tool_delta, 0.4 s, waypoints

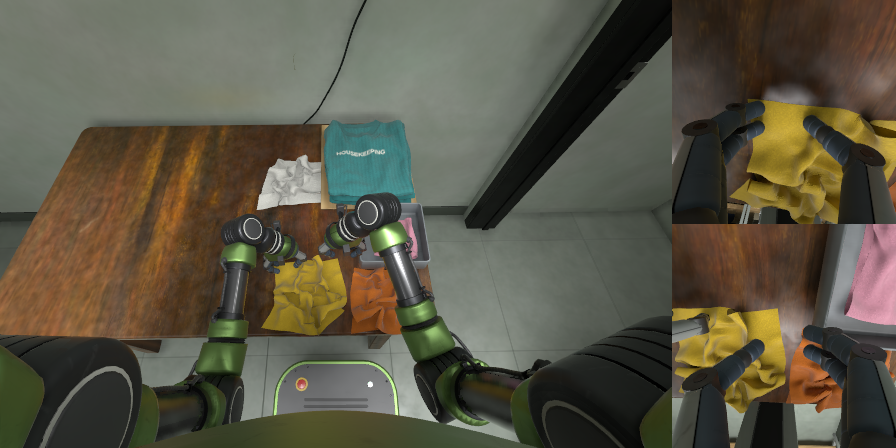R 17 757 347, 0 99 10, 98 -2 18, 40, tips 0 -29 145, 12 28 146, -12 28 147. L -146 842 342, -1 100 0, 99 1 13, 39, tips 0 29 145, 12 -28 147, -12 -28 147. Base. Head 0 60. Camera 859, 0 87 50, 100 0 0

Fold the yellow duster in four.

R500500500500500500501t500500500i500500500m500500500 L500505502500500500486t500493500i500508500m500509500 B500500500 E501500
